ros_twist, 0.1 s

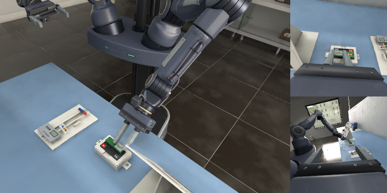R 325 -230 277, 29 95 -7, 95 -30 -11, 110. L 593 249 68, 73 -20 -65, -25 -97 1, 27. Base. Camera 947 460 636, -70 -28 -66, -43 90 7

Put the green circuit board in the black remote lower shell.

right_twist: {linear: {x: 0.000, y: 0.000, z: 0.000}, angular: {x: 0.00, y: 0.00, z: 0.00}}
right_gripper: {position: 0.110}
left_twist: {linear: {x: 0.003, y: 0.001, z: 0.007}, angular: {x: -0.03, y: 0.01, z: -0.01}}
left_gripper: {position: 0.024}
cmd_vel: {linear: {x: 0.000, y: 0.000}, angular: {z: 0.00}}
